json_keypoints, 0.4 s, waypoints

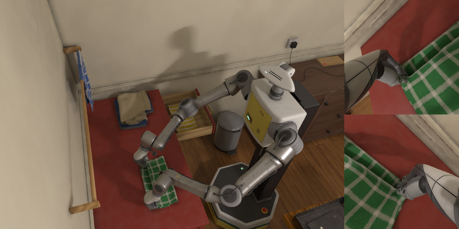R 756 -109 832, -31 -2 -95, 95 7 -31, 0, tips 18 49 134, 27 58 137, 4 53 136, -11 51 132. L 756 156 832, -31 2 -95, -95 7 31, 0, tips 17 -40 136, 26 -53 135, 10 -56 137, -11 -51 132. Base. Camera 866 840 2328, -19 -65 -74, -96 28 0
{"right": {"points": [793.3, -106.6, 946.3, 746.6, -109.3, 835.3, 765.5, -108.0, 829.1], "thumb": [18.3, 48.7, 133.6], "index": [26.9, 57.9, 136.8], "middle": [3.6, 52.7, 136.0], "ring": [-10.9, 51.2, 131.6]}, "left": {"points": [792.5, 153.6, 946.2, 746.2, 156.9, 835.1, 765.1, 155.5, 828.9], "thumb": [16.6, -40.0, 135.9], "index": [25.7, -53.0, 135.4], "middle": [9.7, -56.0, 136.9], "ring": [-11.4, -51.4, 131.7]}, "base": [0.0, 0.0, 0.000]}

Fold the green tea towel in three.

{"right": {"points": [787.1, -106.2, 947.0, 751.7, -108.1, 831.9, 771.2, -106.8, 827.7], "thumb": [17.2, 44.7, 133.7], "index": [24.6, 56.1, 135.0], "middle": [6.3, 56.7, 134.9], "ring": [-10.9, 56.5, 131.5]}, "left": {"points": [785.8, 153.0, 947.1, 750.8, 155.8, 831.9, 770.3, 154.4, 827.6], "thumb": [17.8, -46.2, 134.3], "index": [24.5, -55.6, 135.2], "middle": [6.6, -55.6, 135.4], "ring": [-11.4, -56.7, 131.6]}}
